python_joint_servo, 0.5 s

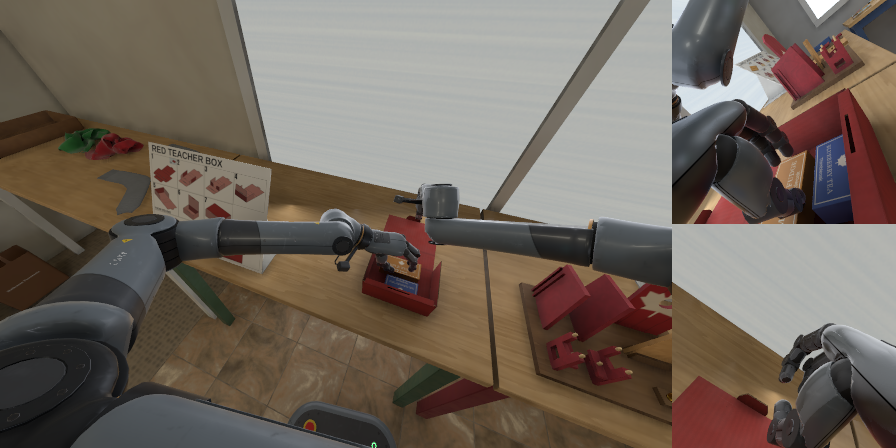R joints 80 55 -100 97 27 -54 106, 705 -140 89, 26 0 -97, 95 -19 26, 9, tips 17 29 108, 25 64 109, 6 44 75, -13 40 67. L joints 55 48 -72 110 89 -22 -25, 496 -87 54, 6 -42 -90, -13 89 -43, 35, tips 16 -21 123, 26 -73 125, 6 -73 125, -13 -40 67. Torso joints 613. Base. Head 11 46. Camera 127 16 570, 68 14 -72, 20 -98 0
right.servo_j([1.393, 0.951, -1.747, 1.686, 0.467, -0.945, 1.850])
right.gripper.move(0.009)
right.move_thumb(0.017, 0.029, 0.108)
right.move_index(0.025, 0.064, 0.109)
right.move_middle(0.006, 0.044, 0.075)
right.move_ring(-0.013, 0.040, 0.067)
left.servo_j([0.962, 0.841, -1.254, 1.926, 1.557, -0.379, -0.435])
left.gripper.move(0.035)
left.move_thumb(0.016, -0.021, 0.123)
left.move_index(0.026, -0.073, 0.125)
left.move_middle(0.006, -0.073, 0.125)
left.move_ring(-0.013, -0.040, 0.067)
torso.move(0.613)
base.move(0.000, 0.000, 0.000)
head.move(0.200, 0.799)

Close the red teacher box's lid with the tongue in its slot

right.servo_j([1.423, 0.717, -1.795, 1.282, 0.997, -0.809, 1.453])
right.gripper.move(0.013)
right.move_thumb(0.017, 0.026, 0.108)
right.move_index(0.026, 0.066, 0.109)
right.move_middle(0.006, 0.044, 0.074)
left.servo_j([0.963, 0.840, -1.247, 1.919, 1.579, -0.385, -0.456])
left.gripper.move(0.044)
left.move_thumb(0.013, -0.011, 0.124)
left.move_middle(0.006, -0.072, 0.125)
left.move_ring(-0.013, -0.040, 0.066)
torso.move(0.606)
